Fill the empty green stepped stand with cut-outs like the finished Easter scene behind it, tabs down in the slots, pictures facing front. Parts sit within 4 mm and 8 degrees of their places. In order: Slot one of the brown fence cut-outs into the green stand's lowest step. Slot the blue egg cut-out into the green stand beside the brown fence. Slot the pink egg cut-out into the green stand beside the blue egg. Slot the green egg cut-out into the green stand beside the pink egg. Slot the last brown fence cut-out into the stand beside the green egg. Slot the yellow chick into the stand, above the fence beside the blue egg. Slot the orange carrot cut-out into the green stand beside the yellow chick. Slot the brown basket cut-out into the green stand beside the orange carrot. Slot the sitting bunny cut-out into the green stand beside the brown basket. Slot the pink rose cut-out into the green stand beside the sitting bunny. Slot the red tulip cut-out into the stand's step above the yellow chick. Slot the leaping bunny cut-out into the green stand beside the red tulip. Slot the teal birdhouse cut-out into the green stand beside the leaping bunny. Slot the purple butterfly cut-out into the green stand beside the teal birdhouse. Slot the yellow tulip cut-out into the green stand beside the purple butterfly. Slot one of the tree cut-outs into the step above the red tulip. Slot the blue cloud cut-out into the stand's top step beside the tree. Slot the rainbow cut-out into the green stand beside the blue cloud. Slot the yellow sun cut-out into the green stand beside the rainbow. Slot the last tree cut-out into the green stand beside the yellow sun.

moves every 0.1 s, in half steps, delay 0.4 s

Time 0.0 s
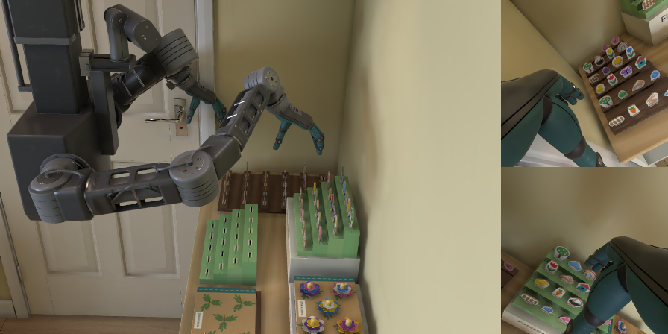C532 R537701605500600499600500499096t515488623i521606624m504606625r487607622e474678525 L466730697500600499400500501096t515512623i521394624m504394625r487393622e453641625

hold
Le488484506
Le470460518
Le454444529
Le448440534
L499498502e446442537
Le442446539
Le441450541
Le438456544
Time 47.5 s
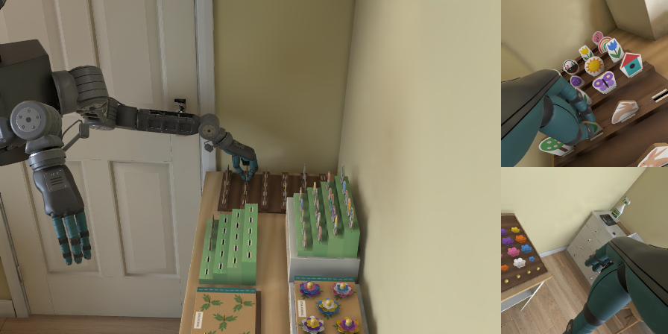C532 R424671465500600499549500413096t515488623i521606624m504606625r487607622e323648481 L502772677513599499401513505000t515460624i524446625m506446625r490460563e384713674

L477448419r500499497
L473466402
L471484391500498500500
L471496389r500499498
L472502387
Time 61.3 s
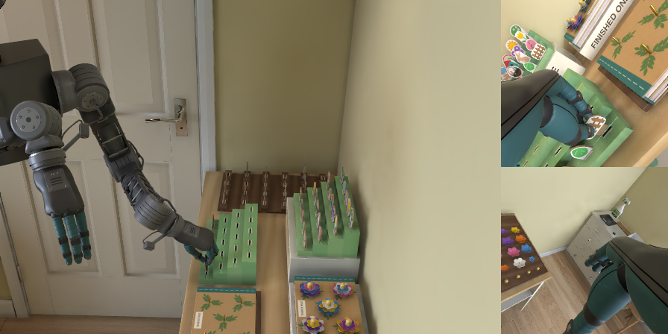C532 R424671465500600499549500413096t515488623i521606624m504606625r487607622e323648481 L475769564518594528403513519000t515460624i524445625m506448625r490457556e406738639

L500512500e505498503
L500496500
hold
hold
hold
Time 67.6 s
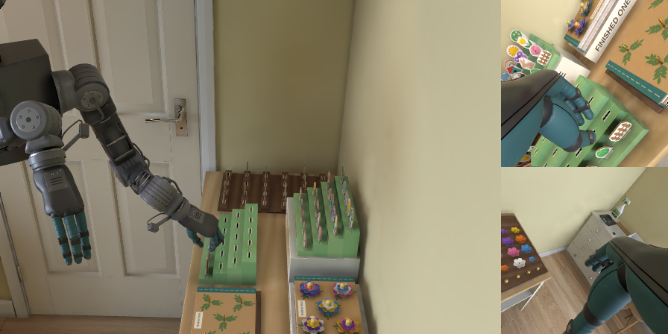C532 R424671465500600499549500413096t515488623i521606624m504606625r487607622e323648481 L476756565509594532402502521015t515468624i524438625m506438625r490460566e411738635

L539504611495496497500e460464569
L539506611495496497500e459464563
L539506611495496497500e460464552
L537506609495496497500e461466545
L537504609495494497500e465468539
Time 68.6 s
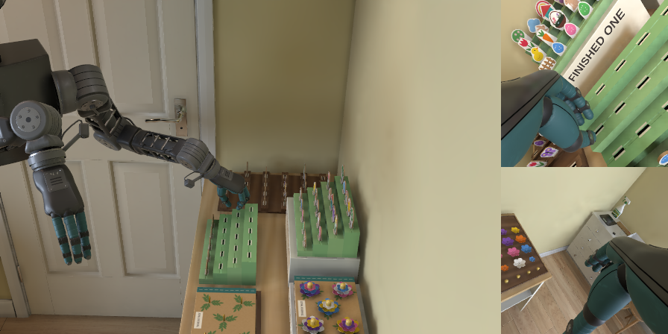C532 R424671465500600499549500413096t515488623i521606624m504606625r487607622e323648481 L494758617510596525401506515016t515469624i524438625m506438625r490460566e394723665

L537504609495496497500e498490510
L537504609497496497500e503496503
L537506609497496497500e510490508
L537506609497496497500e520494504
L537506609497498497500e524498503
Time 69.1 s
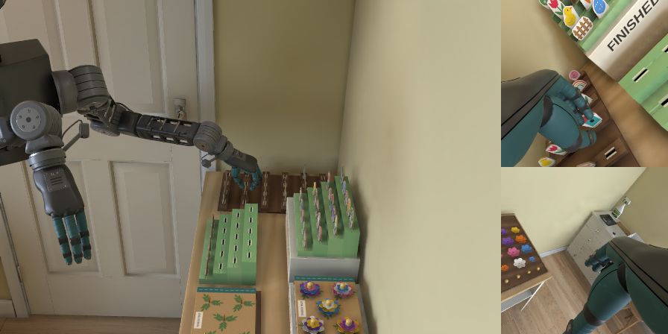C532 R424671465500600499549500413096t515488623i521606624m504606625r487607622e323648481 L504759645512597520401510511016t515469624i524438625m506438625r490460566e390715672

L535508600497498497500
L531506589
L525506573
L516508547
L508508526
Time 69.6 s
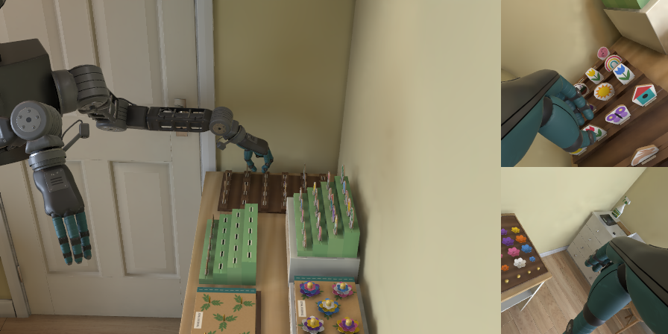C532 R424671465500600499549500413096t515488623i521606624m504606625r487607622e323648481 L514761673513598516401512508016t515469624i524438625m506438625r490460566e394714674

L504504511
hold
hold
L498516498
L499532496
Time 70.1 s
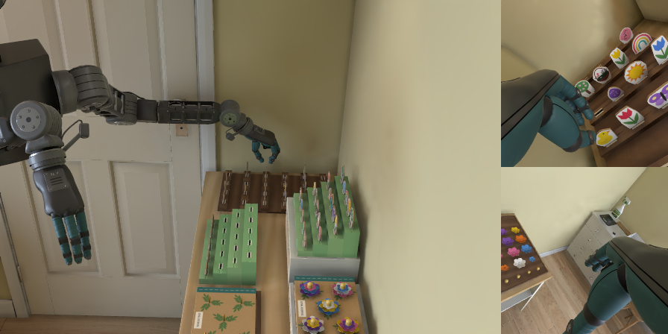C532 R424671465500600499549500413096t515488623i521606624m504606625r487607622e323648481 L520763690513598516401512507016t515469624i524438625m506438625r490460566e400710677

L499544496498500500500
L498544498t500495500i500505500m500505500
L500536500
L500524500t500495500i500505500
Lt500496500i500505500m500505500
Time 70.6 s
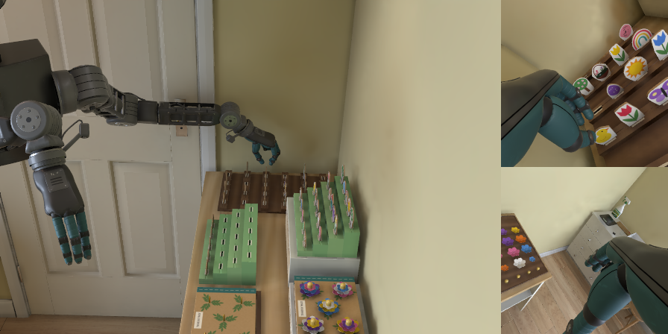C532 R424671465500600499549500413096t515488623i521606624m504606625r487607622e323648481 L520766690514598516401513507016t515469624i524438625m506438625r490460566e401711676

L500502500t500496500i500505500m500505500
Lt500496500i500505500m500505500
Lt500499500m500502500
Lt501496498i499502499m500501499
Lt501491497i499503498m500503498r500500497
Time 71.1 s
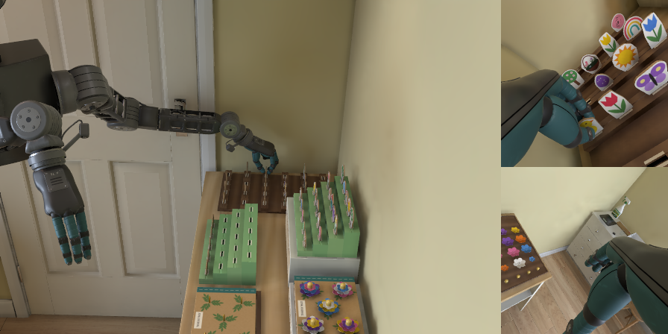C532 R424671465500600499549500413096t515488623i521606624m504606625r487607622e323648481 L520773690514598515401513507005t515463624i524444625m506443625r490460566e402713674

L500500500t501488496i499504498m500504497
L500490500r500500497
L500476500i499505498m500505497r500500497
L498454498i498506498
L497436493r500500497
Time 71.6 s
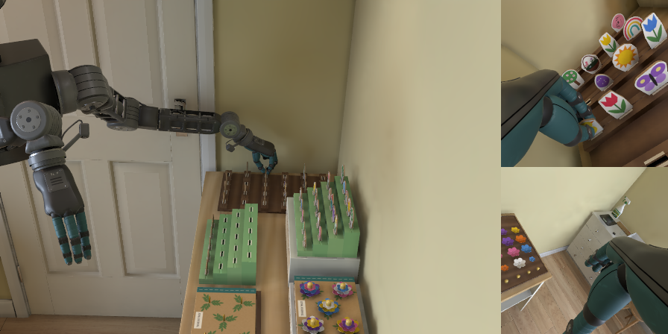C532 R424671465500600499549500413096t515488623i521606624m504606625r487607622e323648481 L520773690514598515401513507000t515461624i524447625m506446625r490460565e402713674

L491422477m499505498r500499497e480504498
L482418461e474514490
L471434436r500499497
L464454420
L457480406500498500500
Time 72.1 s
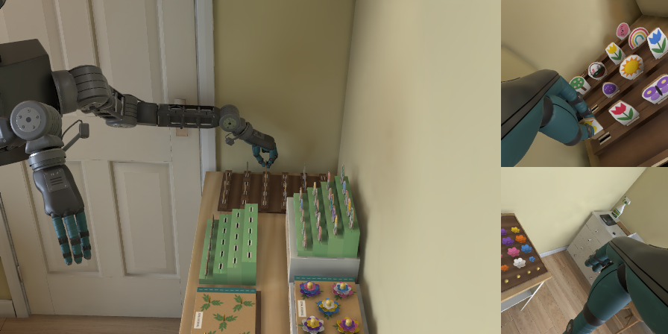C532 R424671465500600499549500413096t515488623i521606624m504606625r487607622e323648481 L520765689514598515401513507000t515460624i523447625m507447625r490460561e400711676

L453498397r500499499
L452508393e462522477
L454512393e466520476
L454512395500498502500e470526471
L454514393
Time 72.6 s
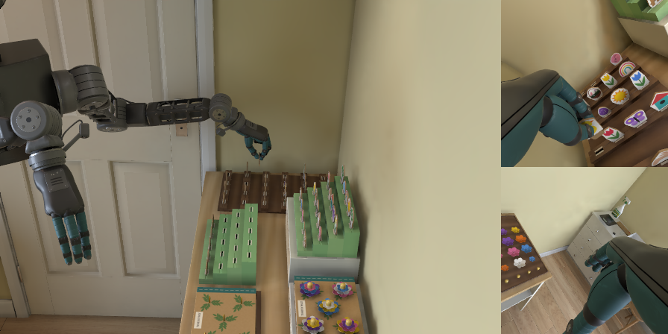C532 R424671465500600499549500413096t515488623i521606624m504606625r487607622e323648481 L512750673514598516401513506000t515460624i523447625m506447625r490459557e391715673

L454514393
L454514395500500500500e476528460
L455518398e485508484
L456522402e501488515
L464528422e515478532
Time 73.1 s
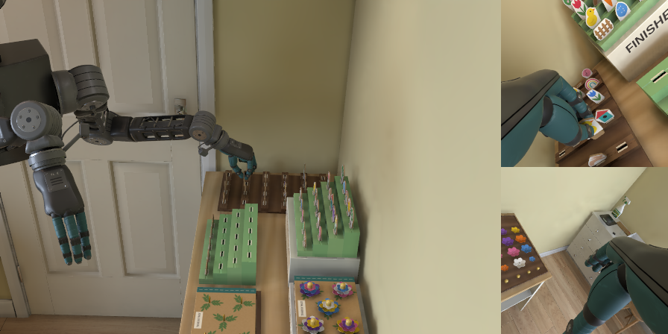C532 R424671465500600499549500413096t515488623i521606624m504606625r487607622e323648481 L500753645514598516401513505000t515460624i523447625m506447625r490458556e383722665

L474532443e522478531
L487532468e520482523
L494526488e513486515
L498516500e507494508
Le503498503
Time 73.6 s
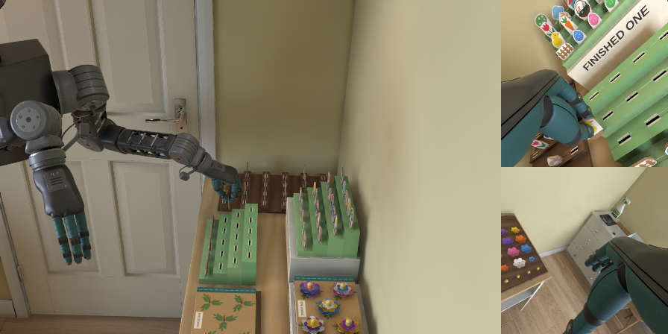C532 R424671465500600499549500413096t515488623i521606624m504606625r487607622e323648481 L488758620514598516401514504000t515460624i523447625m506447625r490458556e380723663

hold
hold
L500500500500498500500
hold
L500502498
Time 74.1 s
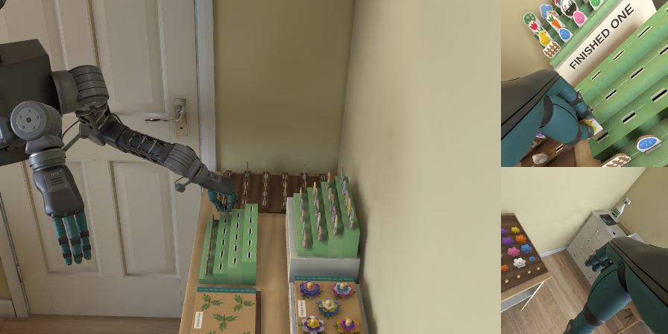C532 R424671465500600499549500413096t515488623i521606624m504606625r487607622e323648481 L486763616514598515401513505000t515460624i523447625m506447625r490458556e383721667

hold
L500506500
L500510500
L500512500e503494507
L500512500e510488512
L502512502e511486515
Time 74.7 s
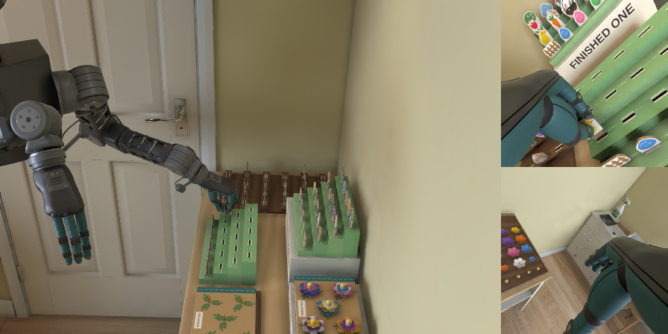C532 R424671465500600499549500413096t515488623i521606624m504606625r487607622e323648481 L486763616514598516401513504000t515460624i523447625m506447625r490458556e383721666

L500512500e510490512
L500510500e508492510
hold
hold
hold
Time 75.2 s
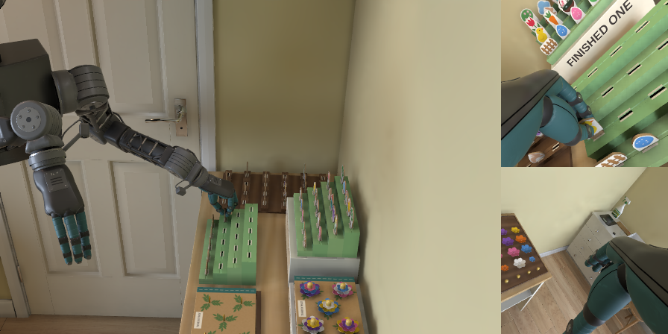C532 R424671465500600499549500413096t515488623i521606624m504606625r487607622e323648481 L487766616514598516401513504000t515460624i523447625m506447625r490458556e384719668

Lt500494498i500503499m500503499
Lt500499500i500501500m500501500
Lt500502500i500498500m500498500
Lt500503500i500497500m500497500
hold
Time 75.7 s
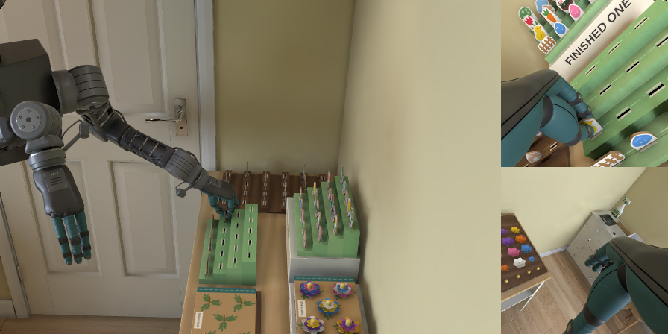C532 R424671465500600499549500413096t515488623i521606624m504606625r487607622e323648481 L487768616514598515401513504000t515460624i523447625m506447625r490458556e385718669

Li500498500
Li500498500m500499500r500501504
L498500500r500502506
L498496500r500502507
L498492500r500501506
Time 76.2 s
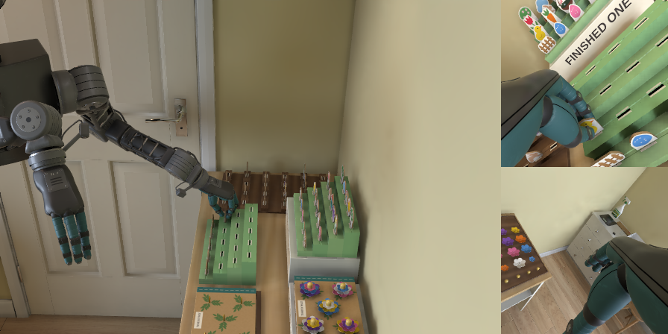C532 R424671465500600499549500413096t515488623i521606624m504606625r487607622e323648481 L487768616514598515401513504004t515463624i524444626m506444625r490458556e385718669

L498482500t500505500i500496500m500495500
L498468500
L500458510r500500501
L502454529
L500460555498502500500
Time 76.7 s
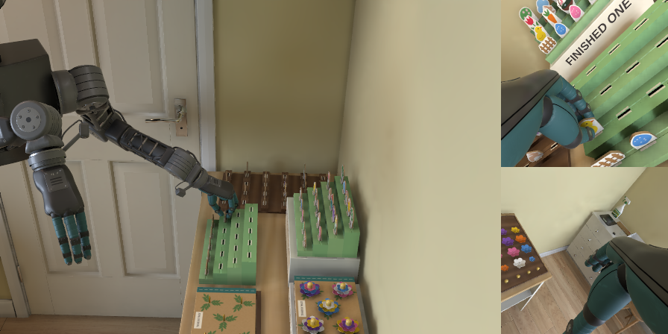C532 R424671465500600499549500413096t515488623i521606624m504606625r487607622e323648481 L486767616514598515401513504006t515464624i524442626m506443625r490460564e385718669

L498476584e462442541
L497492606496502501500e452432541
L499502615494502501500e443452518
L499508616e436482492
L497514614494502499500e443500479
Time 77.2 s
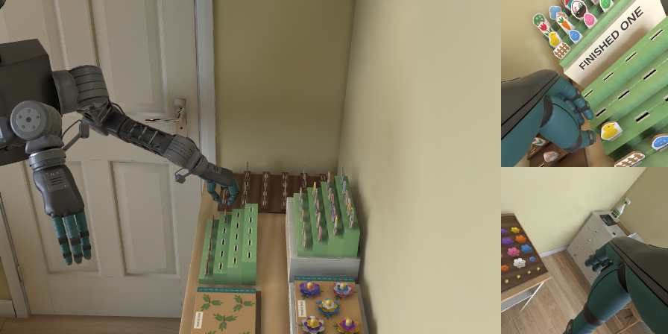C532 R424671465500600499549500413096t515488623i521606624m504606625r487607622e323648481 L486757621514598515401513504015t515468624i524438626m506438625r490460566e383714673

L497516614494502499500e458506478
L499516615496502499500e471510481
L499518606496502501500e486508489
L498518590e495506493
L498514571e499508494
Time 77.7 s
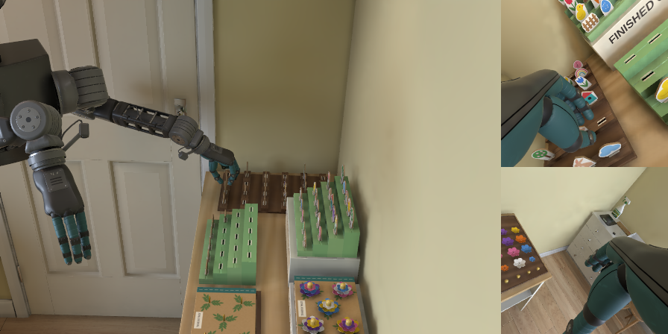C532 R424671465500600499549500413096t515488623i521606624m504606625r487607622e323648481 L486758649513599510401513506015t515468624i524438626m506438625r490460566e369704676

L500512545e501506496
L501510525
L500504510
hold
hold
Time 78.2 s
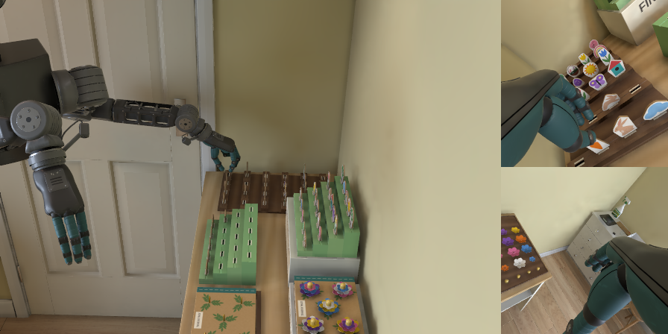C532 R424671465500600499549500413096t515488623i521606624m504606625r487607622e323647481 L486762675513599507401513507015t515469624i524438626m506438625r490460566e366706674

hold
L502514500
L502528500
L500538500
L500540500t500495500i500506500m500505500
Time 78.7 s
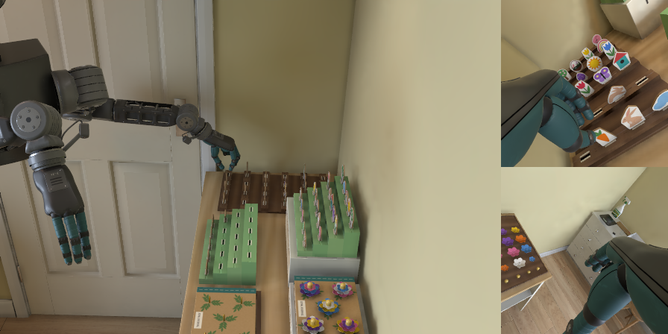C532 R424671465500600499549500413096t515488623i521606624m504606625r487607622e323647481 L485763678513599507401513507015t515469624i524438626m506438625r490460566e366706674

L500534500
L502522500i500506500m500505500
L500510500t500496500i500506500m500505500
L500504500t500496500i500506500m500505500
Lm500505499
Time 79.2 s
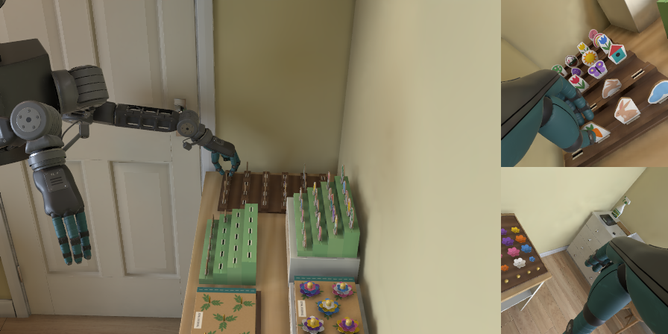C532 R424671465500600499549500413096t515488623i521606624m504606625r487607622e323647481 L486770678513599508401513507014t515468624i524439626m506439625r490460566e367708672

Lt500499500m500501500
Lt501495498i499504498m500502499r500500499
Lt501490497i498505498m500503498r500500497
L500498500t502488495i498506497m500504497
L500490500t501489496r500500497
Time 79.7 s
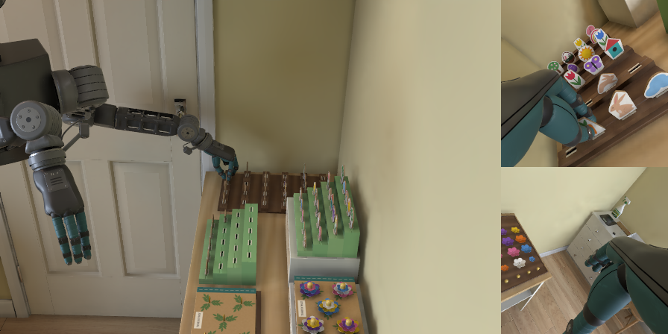C532 R424671465500600499549500413096t515488623i521606624m504606625r487607622e323647481 L486773678513599508401513506001t515462625i524447626m506446626r490460566e367709672

L500476500t501489496i499507497m500505498r500500497
L498454498
L499432494r500500497
L501418478
L501414459r500499497
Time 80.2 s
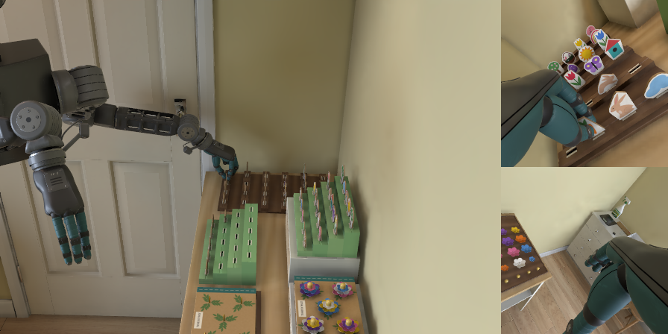C532 R424671465500600499549500413096t515488623i521606624m504606625r487607622e323647481 L486772678513599508401513507000t515461624i524448626m506447625r490460563e367709672

L501424433e494488507
L501442412e500504500
L501464396500498500500t502489497m499506497r500499499e509526488
L502480388
L503490384
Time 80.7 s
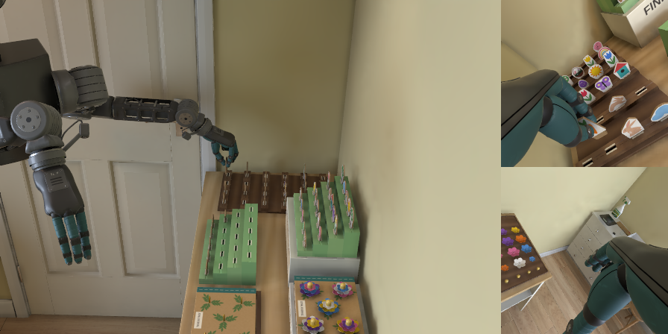C532 R424671465500600499549500413096t515488623i521606624m504606625r487607622e323647481 L486755674513599508401513507000t515461624i525448625m507447625r490460559e365704674

L501494384498498500500r500499499
L502496382e537550471
L502498382e548540478
L503504384e553542475
L502512388500498500500e560534481
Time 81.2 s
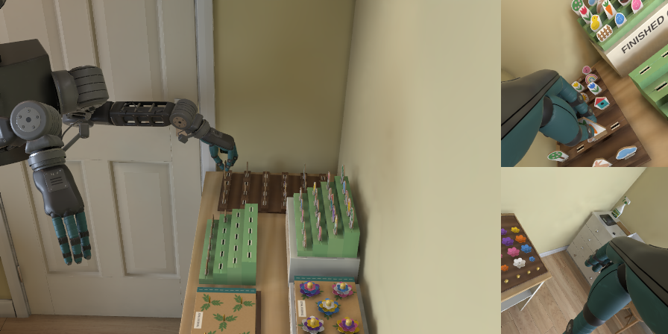C532 R424671465500600499549500413096t515488623i521606624m504606625r487607622e323648481 L486746648513599508401513505000t515461624i525448625m506447625r490458557e368711671

L501530396e569512503
L501548412e565498512
L500564443e543496510
L500566465e525496508
L499554485e511496507
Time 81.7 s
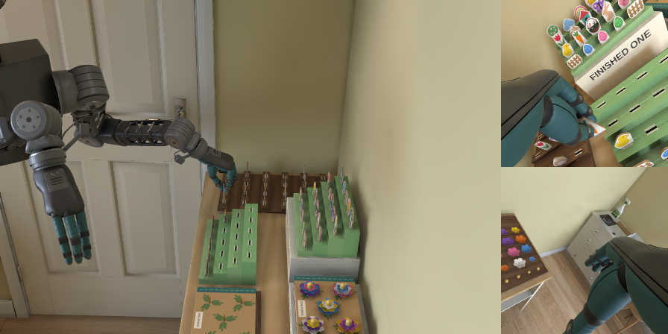C532 R424671465500600499549500413096t515488623i521606624m504606625r487607622e323648481 L486747618514599507401514503000t515461624i525448625m506447625r490457556e380722664

L500534498
L500516500
hold
hold
hold
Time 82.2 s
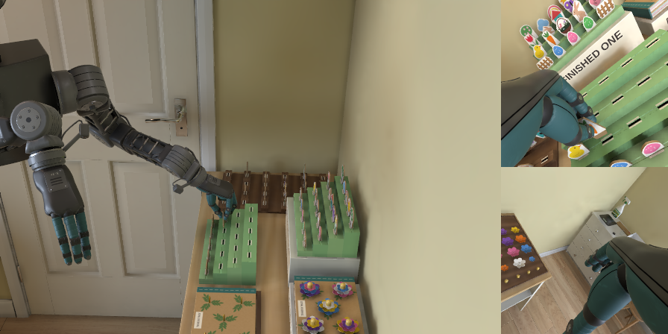C532 R424671465500600499549500413096t515488623i521606624m504606625r487607622e323648481 L486760604514599507401514503000t515461624i525448625m506447625r490457556e390722666

L500500500
hold
L502502502502492500500
L502502502502486500500
L500504502502488500500
L500504502
L500506502
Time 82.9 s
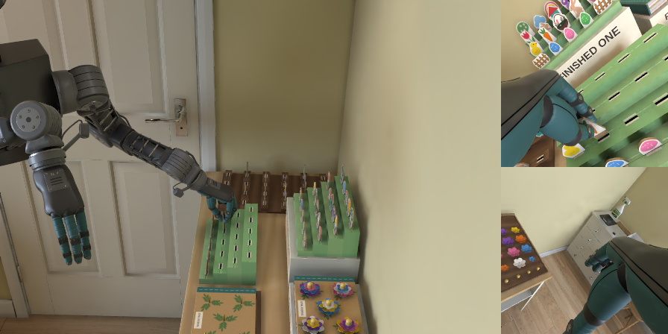C532 R424671465500600499549500413096t515488623i521606624m504606625r487607622e323648481 L486763604514599507401514503000t515461624i525448625m506447625r490457556e390722666

L500508498
L500510498
L500510500
L500512502
L500512500t503488496
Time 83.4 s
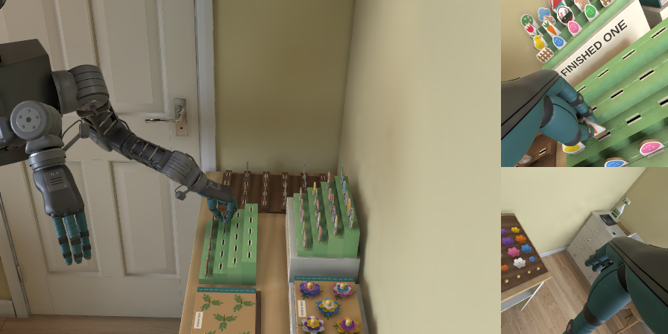C532 R424671465500600499549500413096t515488623i521606624m504606625r487607622e323648481 L486764604513599509401513496000t515461624i525448625m506447625r490457556e390724664

L500510500
L500506500
L500502500
hold
hold
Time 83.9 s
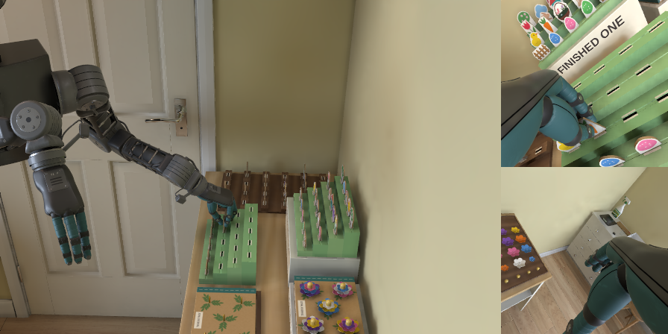C532 R424671465500600499549500413096t515488623i521606624m504606625r487607622e323648481 L486767604513599509401513496000t515461624i525448625m506447625r490457556e389725663

Lt501493498i498504499m500503499
Lt500499500i500501500m500501500
Lt500502500i500498500m500498500
Lt500503500i501494501m500496500
Li501495500
Li500497500
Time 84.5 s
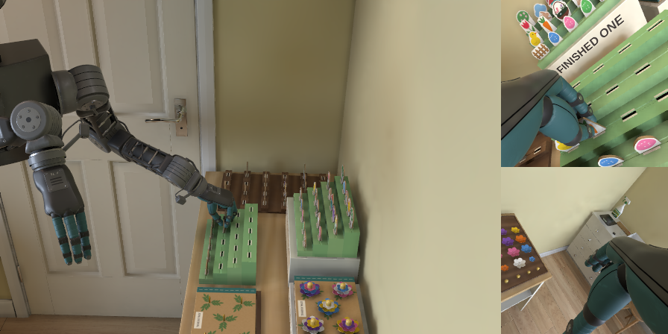C532 R424671465500600499549500413096t515488623i521606624m504606625r487607622e323648481 L486767604513599509401513496000t515461624i525448626m507447625r490457556e389725663

Lt500499500i499499499r500502505
Lt500499500r500503506
Lr500502508
L498500500
L498498500t500501500r500500504
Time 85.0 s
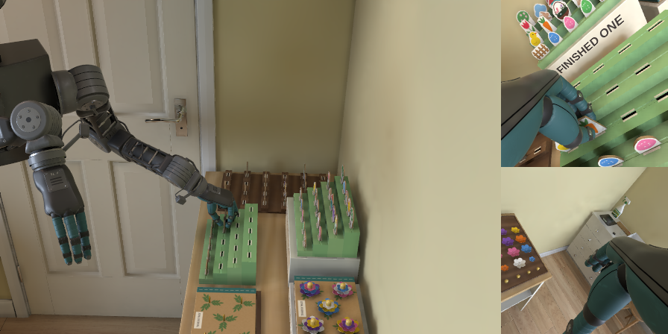C532 R424671465500600499549500413096t515488623i521606624m504606625r487607622e323648481 L486767604513599509401513496006t515464624i525443626m507443626r490457556e389725663

L498492500
L498482500t500505500i499495500m500495500
L500468500e507494508
L505454507e511490513
L516442518i500499500e519486517
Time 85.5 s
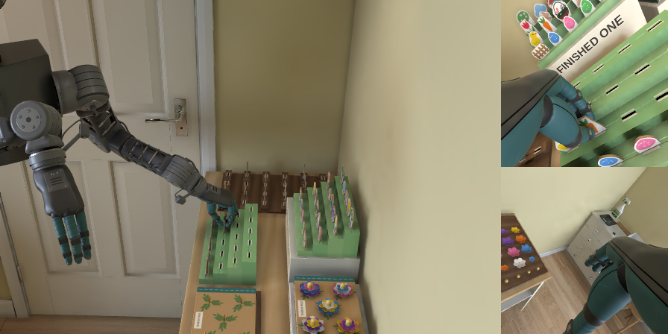C532 R424671465500600499549500413096t515488623i521606624m504606625r487607622e323648481 L486767604513599509401513496006t515464624i524443625m507442626r490460565e389725663

L533444536498500500500e522482521
L555458557498502500500
L571476575498502500500
L578494583498504500500
L579506585496504499500e525474524
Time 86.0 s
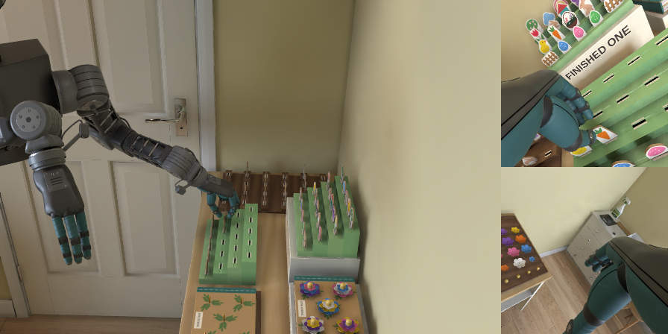C532 R424671465500600499549500413096t515488623i521606624m504606625r487607622e323648481 L487758606513599509401514496016t515468624i523438625m507438626r490460566e391723665

L579512587496504499500e530472523
L581512588496504499500e534474520
L579514585496504499500e540474515
L579514585496504499500
L579514585496504499500
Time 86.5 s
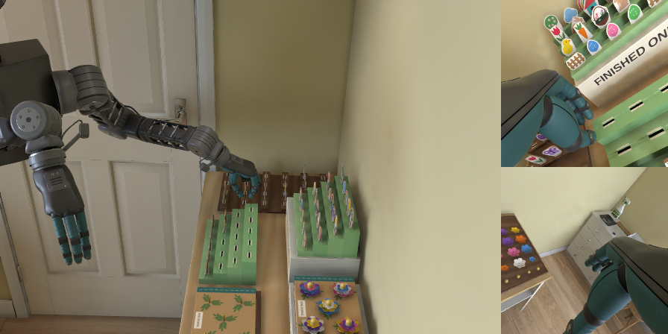C532 R424671465500600499549500413096t515488623i521606624m504606625r487607622e323648481 L504753624513599507401513499016t515468624i524438625m507438626r490460566e398717671

L579514585496504499500
L579514585
L577514585498504500500
L578514583
L574514580498502500500
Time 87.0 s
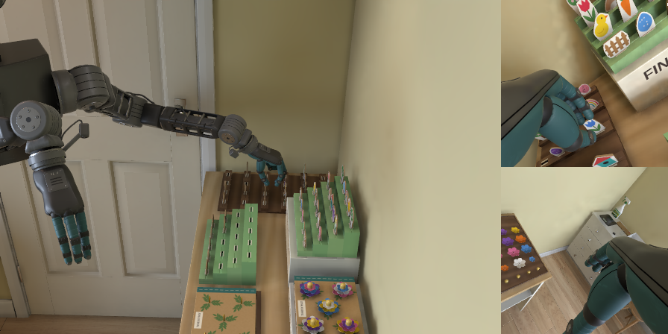C532 R424671465500600499549500413096t515488623i521606624m504606625r487607622e323648481 L525756646513599502401513502016t515468624i524438625m507437626r490460566e409710675

L565516568
L549516554
L533514536500500498500e541490482
L518512520
hold
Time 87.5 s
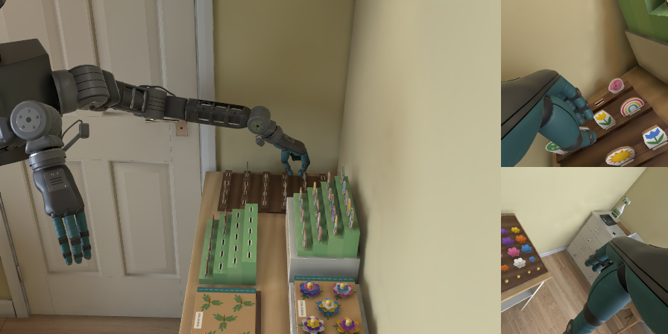C532 R424671465500600499549500413096t515488623i521606624m504606625r487607622e323648481 L546760667513599500401513505016t515468624i524438625m507437626r490460566e426703674

hold
hold
hold
L500512500
L498526500
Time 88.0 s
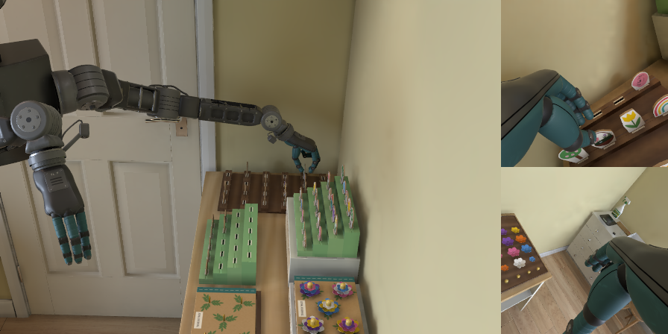C532 R424671465500600499549500413096t515488623i521606624m504606625r487607622e323648481 L554763675513599499401513505016t515468624i524438625m507437626r490460566e436701669

L498536500
L498538500502500500500t500495500i500505500m500506500
L500532500
L500522500t500495500i500505500m500506499
Lt500495500i500506500m500507499
